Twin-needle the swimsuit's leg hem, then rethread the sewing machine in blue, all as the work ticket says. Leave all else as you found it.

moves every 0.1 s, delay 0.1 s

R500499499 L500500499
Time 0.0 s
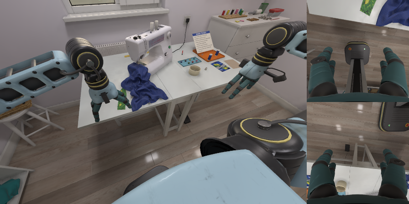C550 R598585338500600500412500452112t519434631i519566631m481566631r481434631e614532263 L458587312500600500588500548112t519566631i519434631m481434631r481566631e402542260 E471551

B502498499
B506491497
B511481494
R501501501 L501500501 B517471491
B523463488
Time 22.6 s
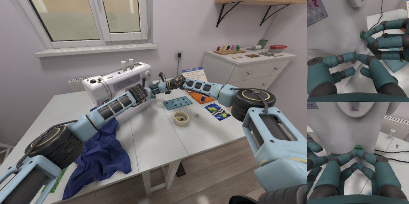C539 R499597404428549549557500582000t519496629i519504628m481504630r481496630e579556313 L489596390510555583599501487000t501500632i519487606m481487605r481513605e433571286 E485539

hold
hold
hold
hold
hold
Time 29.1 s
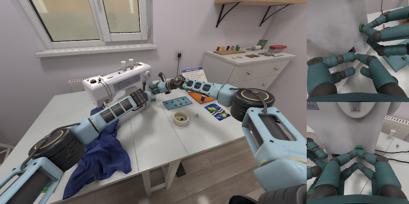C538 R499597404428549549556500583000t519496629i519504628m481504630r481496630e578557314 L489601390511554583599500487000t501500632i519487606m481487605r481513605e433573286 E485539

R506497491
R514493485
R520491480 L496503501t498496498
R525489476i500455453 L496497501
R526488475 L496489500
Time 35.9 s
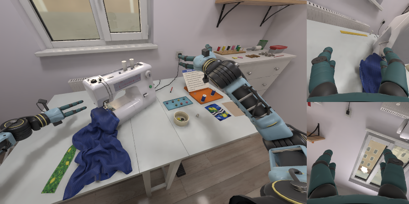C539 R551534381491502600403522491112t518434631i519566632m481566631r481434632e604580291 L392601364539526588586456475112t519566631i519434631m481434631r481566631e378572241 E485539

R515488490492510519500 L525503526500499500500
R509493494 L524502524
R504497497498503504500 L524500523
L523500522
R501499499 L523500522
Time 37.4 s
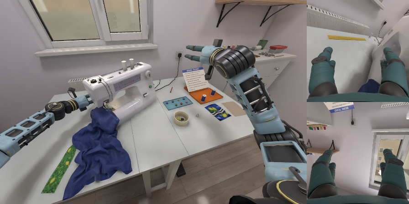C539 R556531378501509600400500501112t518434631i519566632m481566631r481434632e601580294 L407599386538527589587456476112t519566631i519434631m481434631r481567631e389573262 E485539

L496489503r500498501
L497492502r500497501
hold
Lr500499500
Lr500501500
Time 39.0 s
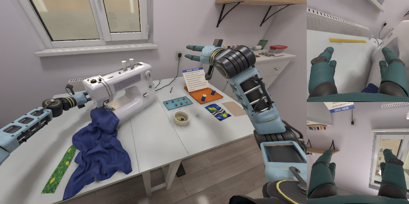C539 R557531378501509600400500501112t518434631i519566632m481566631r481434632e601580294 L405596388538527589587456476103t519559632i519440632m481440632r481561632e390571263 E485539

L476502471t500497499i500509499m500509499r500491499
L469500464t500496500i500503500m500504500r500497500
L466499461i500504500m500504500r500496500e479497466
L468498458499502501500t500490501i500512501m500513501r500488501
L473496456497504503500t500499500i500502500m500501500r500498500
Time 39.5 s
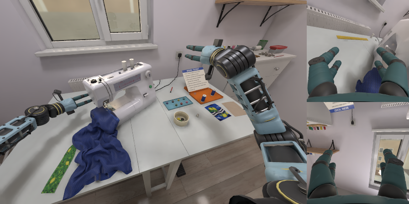C539 R557531378501509600400500501112t518434631i519566632m481566631r481434632e601580294 L395597376537526589587456477084t519550631i519450631m481450631r481551631e383572252 E485539

L489492453493508509500t500490500i500516500m500516500r500485500
L505487452489512515500t500503499i500496499m500495499r500504499
L520484452486516519500
L528483453484517521500
L532483454483518522500m500496500
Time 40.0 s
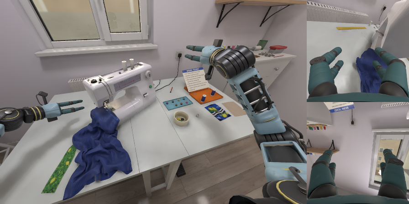C539 R557531378501509600400500501112t518434631i519566632m481566631r481434632e601580294 L394594356543543579589468469078t519548631i519454631m481453631r481547631e375563238 E485539

L533482455482518523500r500501500
L533482456482518523500
L532482456482518523500
L533483456483518523500
L533485456483518523500e503481507
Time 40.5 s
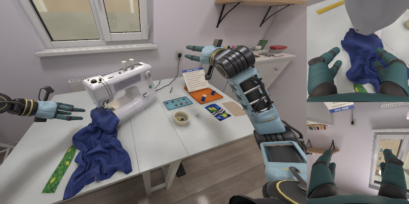C539 R557531378501509600400500501112t518434631i519566632m481566631r481434632e601580294 L407587337541573554587487452082t519549631i519451631m481451631r481549631e374554232 E485539

L536493457483518522500
L538504459484517521500
L538522464487513516500
L535539471491509511500
L531552479495505506500
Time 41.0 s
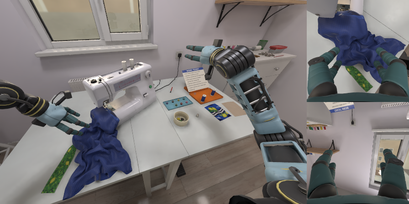C539 R557531378501509600400500501112t518434631i519566632m481566631r481434632e601580294 L423591319525592529575500434082t519549631i519451631m481451631r481549631e375548235 E485539

L528557485
L522553491e501510508
L515547495e502509509
L509539499
L505534501
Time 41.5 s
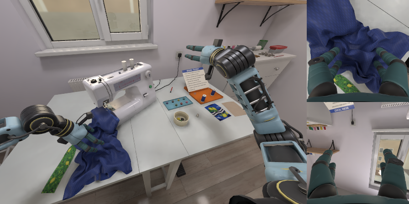C539 R557531378501509600400500501112t518434631i519566632m481566631r481434632e601580294 L431613316524594526574500432082t519549631i519451631m481451631r481549631e375553239 E485539

L503527502
L502521501
L502513500
hold
hold
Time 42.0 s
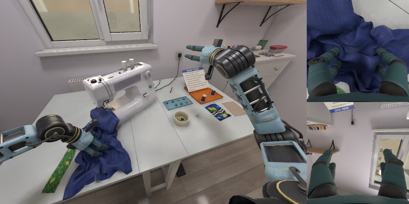C539 R557531378501509600400500501112t518434631i519566632m481566631r481434632e601580294 L432621316524594526574500432082t519549631i519451631m481451631r481549631e376555241 E485539

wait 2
Lt500494500i500505500m500505500r500495500
hold
Lt500494500i500505500r500495500
Lt500494500i500505500m500504500r500495500
Lt500494500i500505500m500505500r500495500
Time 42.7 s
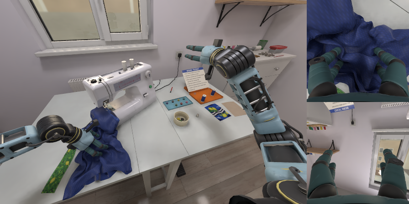C539 R557531378501509600400500501112t518434631i519566632m481566631r481434632e601580294 L432621316524594526574500432071t519542631i519456631m481455631r481544631e376555241 E485539

Lt500495500i500505500r500495500
Lt500495500i500505500m500505500r500495500
Lt500495500i500505500m500505500r500495500
Lt500495500i500505500m500505500r500495500
Lt500495500i500505500m500505500r500495500
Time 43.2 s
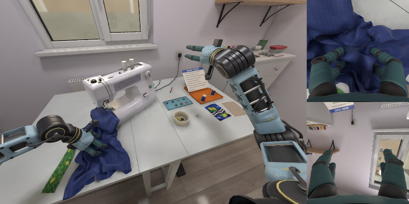C539 R557531378501509600400500501112t518434631i519566632m481566631r481434632e601580294 L432621316524594526574500432057t519535631i519462631m481461631r481539631e376555241 E485539

Lt500495500i500505500m500505500r500495500
Lt500495500i500505500m500505500r500495500
Lt500495500i500505500m500505500r500495500
Lt500495500i500505500m500505500r500495500
Lt500495500i500505500m500505500r500495500
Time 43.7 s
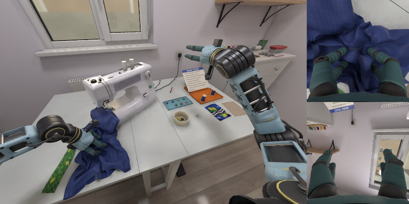C539 R557531378501509600400500501112t518434631i519566632m481566631r481434632e601580294 L432621316524594526574500432042t519527631i519469631m481469631r481532631e376555241 E485539

Lt500495500i500505500m500505500r500495500
Lt500495500i500505500m500506500r500495500
Lt500495500i500505500m500506500r500495500
Lt500495500i500505500m500506500r500495500
Lt500495500i500505500m500506500r500494500
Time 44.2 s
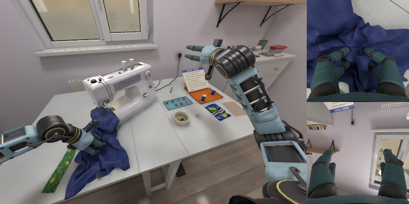C539 R557531378501509600400500501112t518434631i519566632m481566631r481434632e601580294 L432621316524594526574500432030t519520631i519474631m481475631r481526631e376555241 E485539

Lt500495500i500505500m500506500r500494500
Lt500495500i500505500m500506500r500494500
Lt500495500i500505500m500506500r500494500
Lt500495500i500505500m500506500r500494500
Lt500495500i500505500m500506500r500494500
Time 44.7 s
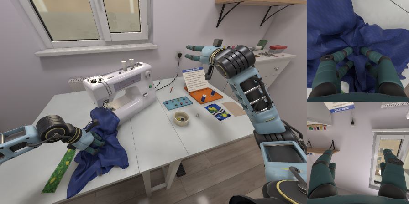C539 R557531378501509600400500501112t518434631i519566632m481566631r481434632e601580294 L432621316524594526574500432014t519512631i519482631m481484632r481517631e376555241 E485539

Lt500495500i500505500m500507500r500494500
Lt500495500i500505500m500507500r500494500
Lt500495500i500505500m500507499r500494499
Lt500495500i500506500m500507499r500493499
Lt500494500i500506500m500507499r500493499
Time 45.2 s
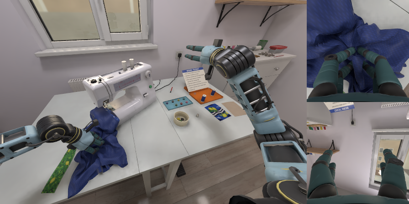C539 R557531378501509600400500501112t518434631i519566632m481566631r481434632e601580294 L432621316524594526574500432002t519506631i519488631m481491632r481511632e376555241 E485539

Li500507499m500507499
Lt500497499i500506499m500503499r500497499
Lt500482490i500527486m500527485r500474486
Lt500468477i500545465m500544463r500457465
Lt500460464i500552444m500551443r500449445
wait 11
L499496498
L498488495
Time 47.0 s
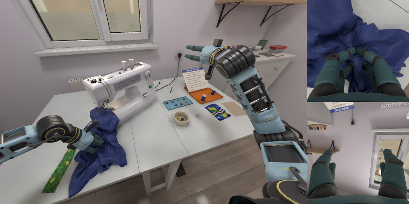C539 R557531378501509600400500501112t518434631i519566632m481566631r481434632e601580294 L432621316524594526574500432000t519504632i519489633m481493633r481509632e376555241 E485539

L497478491
L496468487t499461465
L495462485
L495458484
L495456484
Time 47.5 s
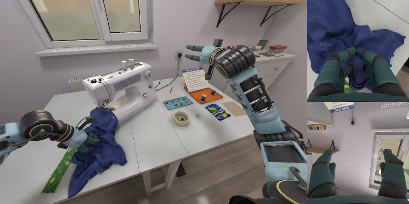C539 R557531378501509600400500501112t518434631i519566632m481566631r481434632e601580294 L431609312524593526574500432000t519504632i519489633m481493633r481509632e374553234 E485539

L495454483
L495452483
L494451483e499487485
L494450483e500488488
L495449482
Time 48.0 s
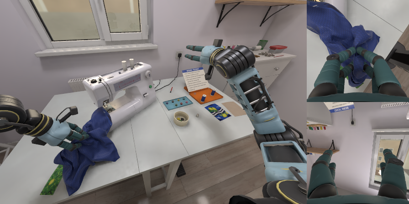C539 R557531378501509600400500501112t518434631i519566632m481566631r481434632e601580295 L428589305524593527574500433000t519504632i519489633m481493633r481509632e373549227 E485539

L496448482500498499500
L497446482502494499500
L499445483504490498500
L502445483506485498500
L504448485507481497500
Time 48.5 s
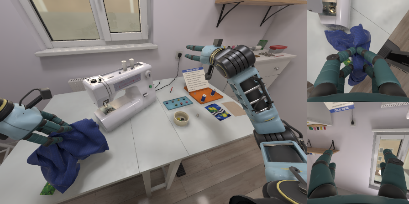C539 R557531378501509600400500501112t518434631i519566632m481566631r481434632e601580295 L427567298523592533580502440000t519504632i519489633m481493633r481509632e373545223 E485539

L506453487508479497500
L506457488508478497500
L507459489509478497500
L507460490509478497500e504483499
L507461490509478496500
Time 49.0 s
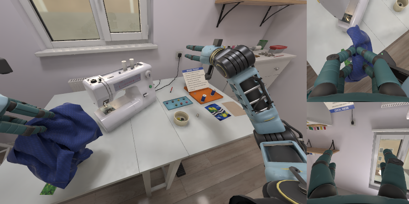C539 R557531378501509600400500501112t518434631i519566632m481566631r481434632e601580295 L429548294513586549595504468000t519504632i519489633m481493633r481509632e374540222 E485539

L507461490509478496500
L507461490509478496500
L506464490509479497500
L505468492507482498500
L504477494506487498500t500461465
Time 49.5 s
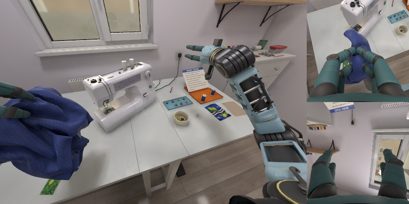C539 R557531378501509600400500501112t518434631i519566632m481566631r481434632e601580295 L431534291502579561600501496000t519504632i519489633m481493633r481509632e376533223 E485539

L503487496503493499500
hold
hold
hold
hold
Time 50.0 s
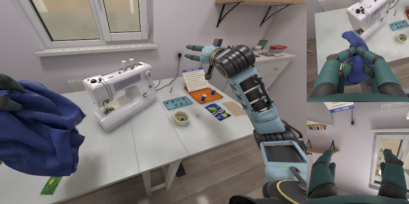C539 R557531378501509600400500501112t518434631i519566632m481566631r481434632e601580295 L432530290497577564600500504000t519504632i519489633m481493633r481509632e378530224 E485539

L500499499
hold
hold
hold
hold
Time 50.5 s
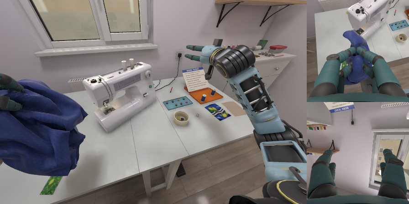C539 R557531378501509600400500501112t518434631i519566632m481566631r481434632e601580295 L432529290497577564600500504000t519504632i519489633m481493633r481509632e378530224 E485539

hold
hold
hold
hold
hold
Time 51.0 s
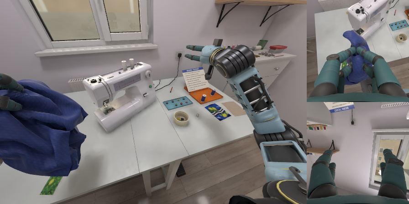C539 R557531378501509600400500501112t518434631i519566632m481566631r481434632e601580295 L432529290497577564600500504000t519504632i519489633m481493633r481509632e378530224 E485539

hold
hold
E506500
E525499
E556499
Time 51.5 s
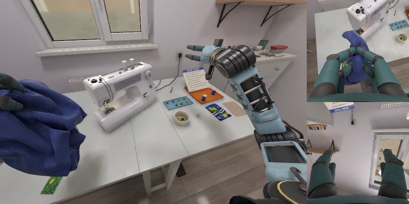C539 R560531377503509599400500503112t518434631i519566632m481566631r481434632e603580292 L433529292499577564600500502000t519504632i519489633m481493633r481509632e378530227 E487539

E591498
E621498
E642497
E649497
E644497
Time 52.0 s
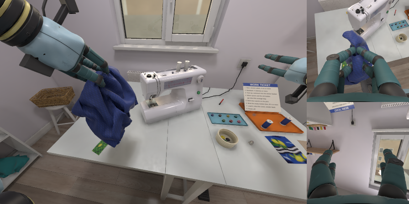C538 R632531318558509581419500559112t518434631i519566632m481566631r481434632e620580224 L479530318535577553584500446000t519504632i519489633m481493633r481509632e397530295 E521538

E625498
E595498
E558499
hold
hold
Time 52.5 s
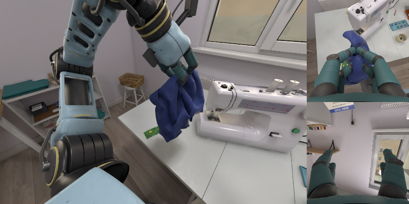C537 R658531246589509544455500589112t518434631i519566632m481566631r481434632e603580169 L522530317555577531549500413000t519504632i519489633m481493633r481509632e439530335 E548538

hold
hold
hold
hold
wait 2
B500503500
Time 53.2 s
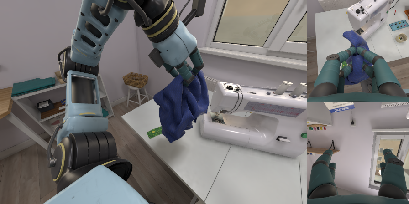C537 R658531245590509543456500590112t518434631i519566632m481566631r481434632e603580167 L523530317556577531548500412000t519504632i519489633m481493633r481509632e440530336 E549538

B500508500
B499514500
B499519501
B499525501
B499531501
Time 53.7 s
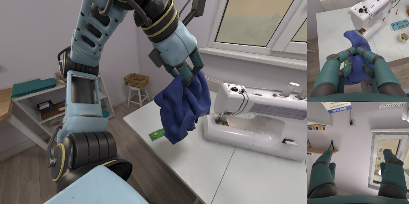C537 R658531245590509543456500590112t518434631i519566632m481566631r481434632e603580168 L523530317556577531548500412000t519504632i519489633m481493633r481509632e440530336 E549538

B499536501
B499541501
B499546501
B499550501
B498554502
